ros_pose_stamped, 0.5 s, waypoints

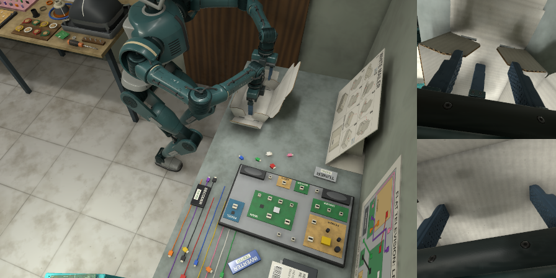R 494 -65 735, 1 0 -100, 0 100 0, 109. L 497 57 801, -2 -15 -99, 100 -1 -2, 62. Base. Camera 705 -1056 1876, -25 52 -81, 94 33 -7
right_pose: {position: {x: 0.4939, y: -0.0647, z: 0.7348}, orientation: {x: 0.001, y: 1.000, z: -0.001, w: 0.003}}
right_gripper: {position: 0.1092}
left_pose: {position: {x: 0.4974, y: 0.0570, z: 0.8006}, orientation: {x: 0.710, y: 0.701, z: -0.058, w: 0.045}}
left_gripper: {position: 0.0623}
base: {forward: 0.0000, left: 0.0000, turn_left: 0.000}

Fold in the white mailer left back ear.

right_pose: {position: {x: 0.4932, y: -0.0655, z: 0.7225}, orientation: {x: 0.001, y: 1.000, z: -0.009, w: 0.000}}
right_gripper: {position: 0.1100}
left_pose: {position: {x: 0.5024, y: 0.0573, z: 0.7822}, orientation: {x: 0.710, y: 0.701, z: -0.063, w: 0.035}}
left_gripper: {position: 0.0202}
base: {forward: 0.0000, left: -0.0001, turn_left: 0.000}
